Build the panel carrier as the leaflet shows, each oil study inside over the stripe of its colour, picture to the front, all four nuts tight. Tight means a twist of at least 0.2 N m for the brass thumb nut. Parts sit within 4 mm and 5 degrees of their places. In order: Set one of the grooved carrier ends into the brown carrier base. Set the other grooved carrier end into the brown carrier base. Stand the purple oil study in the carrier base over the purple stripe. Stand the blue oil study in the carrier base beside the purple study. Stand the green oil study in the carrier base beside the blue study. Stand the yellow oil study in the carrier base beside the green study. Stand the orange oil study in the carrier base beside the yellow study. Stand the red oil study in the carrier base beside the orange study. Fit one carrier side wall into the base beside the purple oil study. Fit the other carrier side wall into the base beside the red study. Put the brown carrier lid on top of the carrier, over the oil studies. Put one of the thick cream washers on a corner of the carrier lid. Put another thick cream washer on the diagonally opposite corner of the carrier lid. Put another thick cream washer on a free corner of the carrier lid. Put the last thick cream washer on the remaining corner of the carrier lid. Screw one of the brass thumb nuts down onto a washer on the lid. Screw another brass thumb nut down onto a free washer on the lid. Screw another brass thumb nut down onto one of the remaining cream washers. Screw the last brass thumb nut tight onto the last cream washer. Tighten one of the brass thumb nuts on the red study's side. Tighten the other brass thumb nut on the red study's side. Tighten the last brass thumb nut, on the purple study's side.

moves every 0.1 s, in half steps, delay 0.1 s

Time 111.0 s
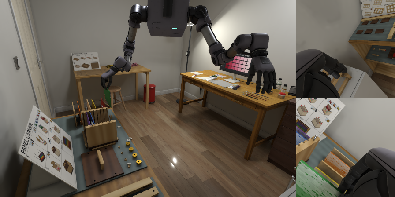C523 R424599541492600495414491449000t515541624i521555625m505554625r488542556l472540551e456541636 L625560429500600500511500599096t515512623i526395624m505394625r484394622l460398603e622542528

R503416464
R500432443
R499460420
R498480402503500501500
R497494396
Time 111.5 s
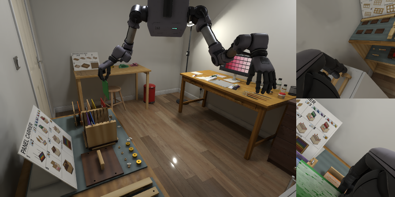C523 R424584523492600496414491449000t515541624i521555625m505554625r488542556l472540551e456552619 L625560430500600500510500599096t515512623i526395624m505394625r484394622l460398603e622542528

R496498395503500501500
R494500398
R494498395501500502500
R496498399
R496500399501500502500
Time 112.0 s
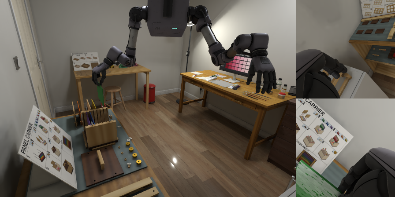C523 R422584495492600498414492449000t515541624i521555625m505554625r488542556l472540551e464561585 L625560429500600500510500599096t515512623i526395624m505394625r484394622l460398603e622542528

R495500400501500502500
R495500404501500502500
R497506421
R499516441
R498530471
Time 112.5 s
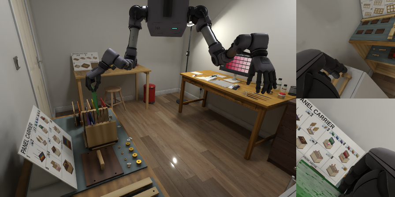C523 R421586471491600500414492449000t515541624i521555625m505554625r488542556l472540551e467558561 L625560429500600500510500599096t515512623i526395624m505394625r484394622l460398603e622542528

R500538491
R500534500
R500520500
R498510501
R501506502
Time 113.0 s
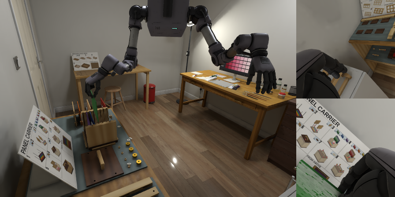C523 R421592470491600499414492449000t515541624i521555625m505554625r488542556l472540551e468558561 L625560429500600500511500599096t515512623i526395624m505394625r484394622l460398603e622542528

hold
R500500500
hold
hold
R500502500
R501506502501500502500
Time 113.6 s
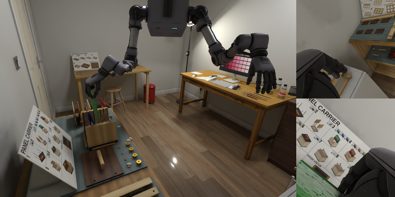C523 R421593470491600499414492449000t515541624i521555625m505554625r488542556l472540551e468559561 L625560429500600500511500599096t515512623i526395624m505394625r484394622l460398603e622542528

R504508503
R503508501498500501500
R500508500
R500508500
R501508497
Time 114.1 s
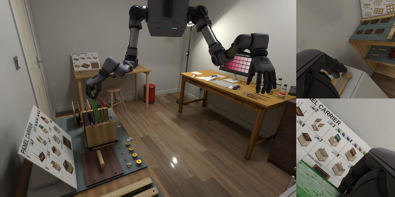C523 R421595471490599499414491449000t515541624i521555625m505554625r488542556l472540551e469559562 L625560429500600500511500599096t515512623i526395624m505394625r484394622l460398603e622542528

R501508497497498499500
R500506500
R497506504497500499500
R497506504
R499502503499500498500
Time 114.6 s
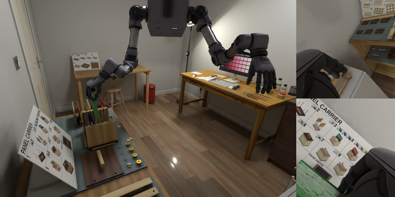C523 R421597470490599497415490449000t515541624i521555625m505554625r488542556l472540551e468559563 L625560429500600500511500599096t515512623i526395624m505394625r484394622l460398603e622542528

hold
hold
hold
R499520503498500501500
R498544505497502502500
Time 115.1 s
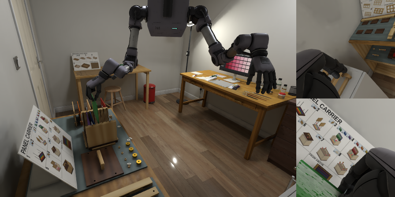C523 R421599471491599496415490449000t515541624i521555625m505554625r488542556l472540551e468559564 L625560429500600500511500599096t515512623i526395624m505394625r484394622l460398603e622542528

R498560505492502507500
R501566502489500513500t503520492i499488495m500490495r500501500
R504574503489500517500
R504574503487500518500
R503572501487498518500
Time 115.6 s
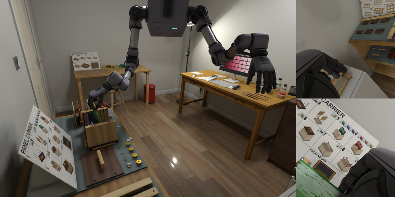C523 R421616471480597489416477451000t515541624i521555625m505554625r488543556l472540551e471560567 L625560429500600500510500599096t515512623i526395624m505394625r484394622l460398603e622542528

R503566501491498517500
R503548501494500510500
R500530500496500505500
R497512499
R498502501
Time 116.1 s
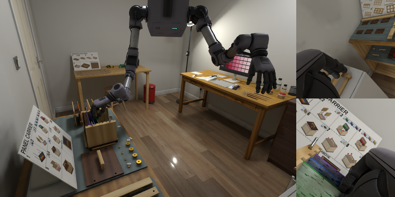C523 R421629471470594483419466452000t515541624i521555625m505554625r488543556l472540551e471560564 L625560429500600500511500599096t515512623i526395624m505394625r484394622l460398603e622542528

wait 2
Rt502515495i499490496m500491496
R501500502t501505499i500497499m500497499
Rt500499500i500501500m500501500
R502496503
R499478510501500497500t500499499
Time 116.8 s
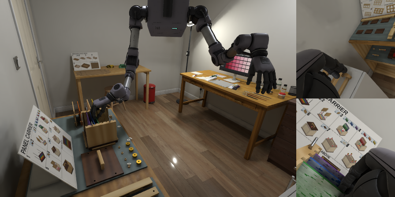C523 R421629472470594483419466452003t515539624i521557626m505556626r488543556l472540551e471560565 L625560429500600500511500599096t515512623i526395624m505394625r484394622l460398603e622542528

R494458517502500495500i500500499m500501499
R484456537503500494500t500497500i500502500m500502500
R475468558503500494500t500494501i500504500m500504500r500498504l500499504
R468486575505500493500r500499505l501498505
R465504586507500492500r500499505l501498506
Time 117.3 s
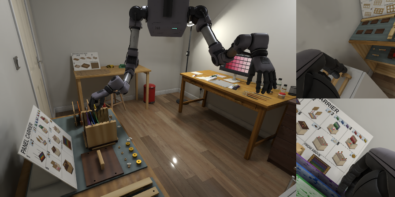C523 R418620482476596485418472451008t515536624i522560625m505559625r488542558l473539553e469561576 L625560429500600500511500599096t515512623i526395624m505394625r484394622l460398603e622542528

R461512590505500493500m500501500r500499505l500499505
R461512590505500493500r500499505
R460512593507500492500r500499504l500500502
R461514590507500492500l500500501
R462514592506502490500
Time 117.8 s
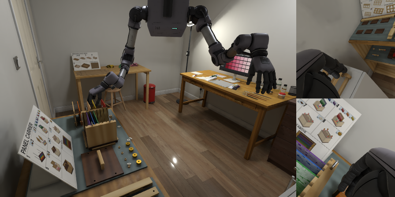C523 R407624510485598491416482449012t515534625i522561625m505560625r489540566l473538559e456557602 L625560429500600500511500599096t515512623i526395624m505394625r484394622l460398603e622542528

R463512589504502491500
R465512581505500493500
R469512572505500493500
R476512552
R487512530501500497500
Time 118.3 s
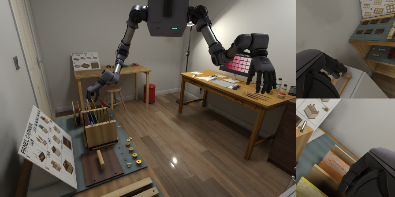C523 R399627530491599495414490449012t515534625i522561625m505560625r489540566l473538559e446549616 L625560430500600500511500599096t515512623i526395624m505394625r484394622l460398603e622542528

R494510515502500499500
hold
hold
hold
R500510500
R502520499t500503500i500498500m500498500
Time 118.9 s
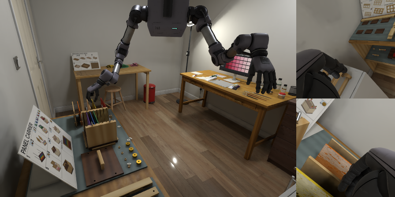C523 R398629533492600495414491449012t515534625i522561625m505560625r489540566l473538559e444547618 L625560429500600500511500599096t515512623i526395624m505394625r484394622l460398603e622542528

R502522499t500506500i500495500m500495500
R502520499m500495500
R500512500t500506500i499494500m500494500
Rt500505500i499494500m500494500
Rt501506498i500498499m500498499
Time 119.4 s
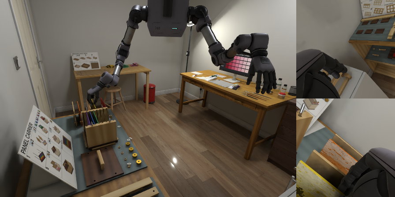C523 R398633532492600495414491449002t515539625i521556626m505555626r489540566l473538559e446549615 L625560429500600500511500599096t515512623i526395624m505394625r484394622l460398603e622542528

Rt502514494i500495497m500496496r500500498l500500498
Rt503522490i499491495m500492494r500500497
Rt503522490i499489495m500490494l500500497
Rt503520491m500490495r500500497
Rt503520492r500500497l500500498
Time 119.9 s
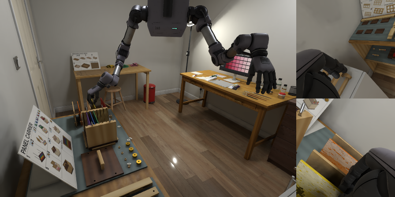C523 R398633532492600495414491449000t515542624i521556625m505555625r489540563l473538557e446549615 L625560429500600500511500599096t515512623i526395624m505394625r484394622l460398603e622542528

R500496500l500500498
R500488500r500500497l500500498
R503468496
R502444492r500501497l500501498
R503420489
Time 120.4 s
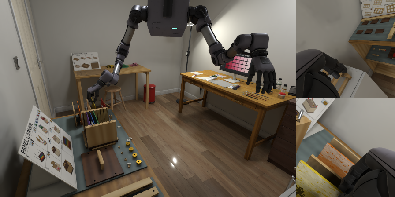C523 R398628532492600495414491449000t515541624i521555625m505555625r488541559l473538554e445548617 L625560429500600500511500599096t515512623i526395624m505394625r484394622l460398603e622542528

R505402488
R507398487r500501499l500501498
R507396484
R511400475
R517408465
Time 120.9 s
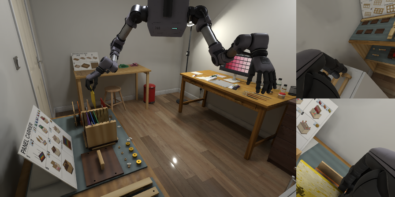C523 R400599527492600495414491449000t515541624i521555625m505555625r488542556l472539551e428534623 L625560430500600500511500599096t515512623i526395624m505394625r484394622l460398603e622542528

R526432444502500499500
R535458423
R543482409503500501500
R546494406
R547500403501500502500
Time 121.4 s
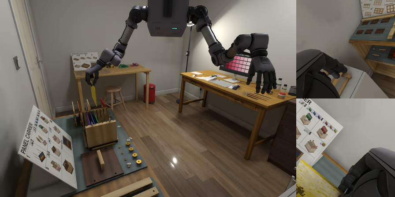C523 R410588507492600497414492449000t515541624i521555625m505555625r488542556l472539551e444553602 L625560429500600500510500599096t515512623i526395624m505394625r484394622l460398603e622542528

R545500404501500502500
R545500404
R544500407501500502500
R543500412
R538500424501500502500
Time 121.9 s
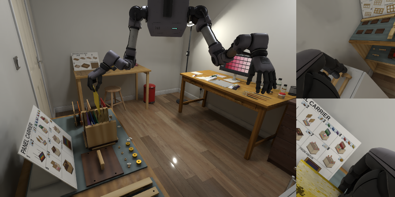C523 R421589483491600498414492449000t515541624i521555625m505555625r488542556l472539551e464561577 L625560429500600500510500599096t515512623i526395624m505394625r484394622l460398603e622542528

R524508448
R513516470
R505518488
R501514497500500500500
R500510500
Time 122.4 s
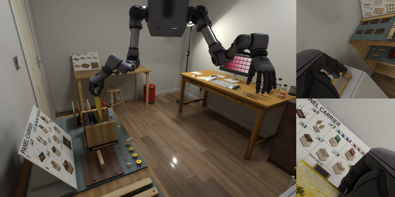C523 R426592472490600499414491449000t515541624i521555625m505555625r488542556l472539551e472559564 L625560429500600500511500599096t515512623i526395624m505394625r484394622l460398603e622542528

R501506502
R501504502
hold
hold
hold
R501504502
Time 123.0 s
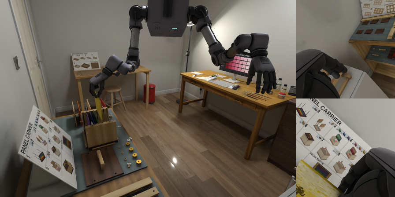C523 R426593473490600499414491449000t515541624i521555625m505555625r488542556l472539551e472560564 L625560429500600500511500599096t515512623i526395624m505394625r484394622l460398603e622542528

R501508502498498501500
R501508502
R501508502
R500508500
R501508497
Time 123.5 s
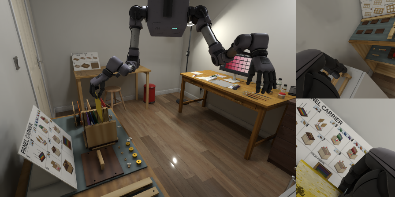C523 R426595473490599498415491448000t515541624i521555625m505555625r488542556l472539551e473560565 L625560429500600500511500599096t515512623i526395624m505394625r484394622l460398603e622542528

R501508497499500498500
R500506500497500499500
R499506503497500499500
R497508504496500497500
hold
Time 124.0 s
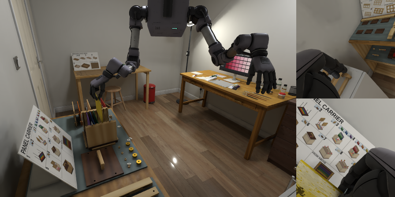C523 R426597473491600496415491449000t515541624i521555625m505555625r488542556l472539551e472560566 L625560429500600500511500599096t515512623i526395624m505394625r484394622l460398603e622542528

hold
hold
hold
R499520503497500499500
R498542505494500501500
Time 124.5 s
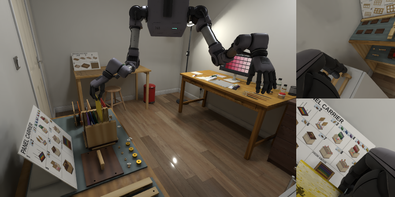C523 R426599473492600495415490449000t515541624i521555625m505555625r488542556l472539551e472560567 L625560429500600500511500599096t515512623i526395624m505394625r484394622l460398603e622542528

R499558507493500508500
R502568503490500515500
R504574503489500517500
R504576503487500518500
R503570501486500517500
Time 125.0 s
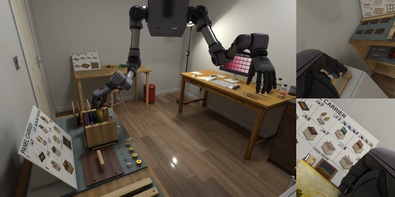C523 R426618474479597487417475450000t515542624i521556625m505555625r488542556l472539551e474561571 L625560429500600500510500599096t515512623i526395624m505394625r484394622l460398603e622542528

R504566503490500515500
R501548502494498510500
R500530500496498505500
R499514498t502519492i499487495r500501499l500501500
hold
